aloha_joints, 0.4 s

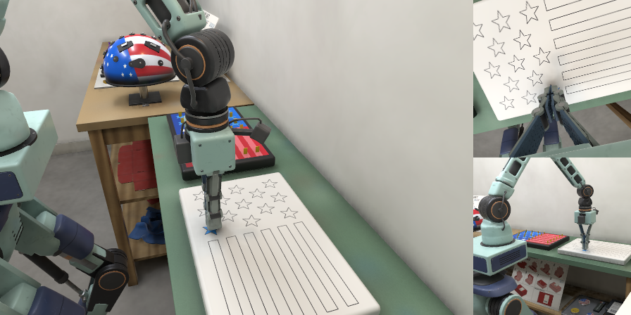R joints 20 30 -14 113 12 38 -41, 411 -229 57, 0 0 -100, 1 -100 0, 0. Torso joints 342. Base. Camera 331 -677 442, 23 84 -50, 96 -27 -1
[0.341, 0.523, -0.244, 1.979, 0.202, 0.665, -0.721, 0.00, 0.342, 0.000, 0.000, 0.000]

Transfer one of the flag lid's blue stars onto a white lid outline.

[0.342, 0.525, -0.243, 1.983, 0.203, 0.658, -0.722, 0.13, 0.342, 0.000, 0.000, 0.000]
